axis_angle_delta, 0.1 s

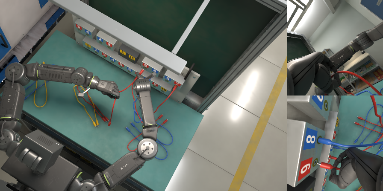R 706 -99 251, 59 72 -38, 0 -47 -88, 0, tips 15 30 91, 16 44 92, 6 38 53, -8 36 46, -18 35 42. L 493 -95 364, 10 -72 -68, -14 67 -73, 0, tips 15 -30 91, 16 -43 92, 5 -38 53, -9 -36 47, -18 -35 43. Base. Camera 18 -312 1710, 38 8 -92, 49 -86 13

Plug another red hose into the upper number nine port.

right position: 0.5 0.0 0.1; rotation: 0.67 0.21 -0.71 0.1; thumb: 0.1 1.2 -0.6; index: 0.1 -1.1 -0.7; middle: 0.0 0.0 0.0; ring: 0.0 0.1 0.0; little: 0.0 0.0 0.0
left position: 0.0 0.0 0.0; thumb: 0.2 -1.7 -1.0; index: 0.4 1.5 -1.2; middle: 0.0 0.0 0.0; ring: 0.0 0.0 0.0; little: 0.0 0.0 0.0
base: 0.0 0.0 0.0
